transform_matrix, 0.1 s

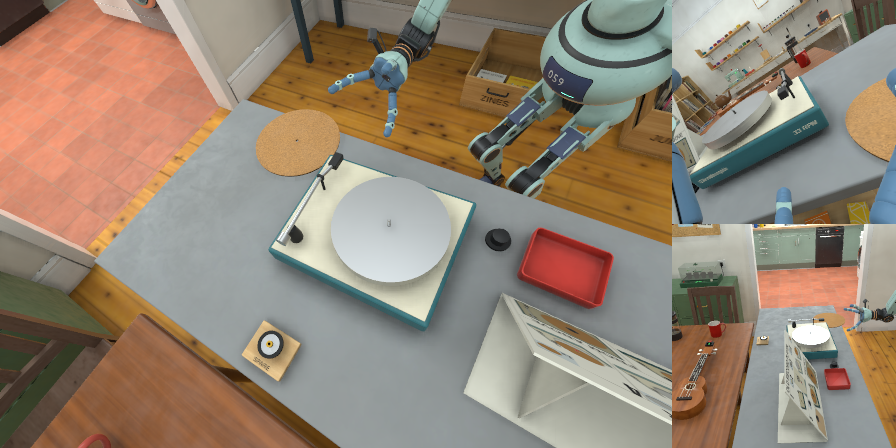R 642 -87 122, 88 47 4, 25 -40 -88, 142, tips 0 -96 138, 83 48 138, -83 48 138. Base. Camera 925 418 625, -12 -47 -87, -86 49 -15
matrix: 0.403 0.254 0.879 0.642 -0.785 -0.399 0.474 -0.087 0.472 -0.881 0.038 0.122; gripper: 0.142; thumb: 0.000 -0.096 0.138; index: 0.083 0.048 0.138; middle: -0.083 0.048 0.138
base: 0.000 0.000 0.000

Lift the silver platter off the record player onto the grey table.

matrix: 0.431 0.210 0.878 0.636 -0.832 -0.285 0.477 -0.032 0.350 -0.935 0.052 0.129; index: 0.082 0.048 0.138; middle: -0.082 0.047 0.138
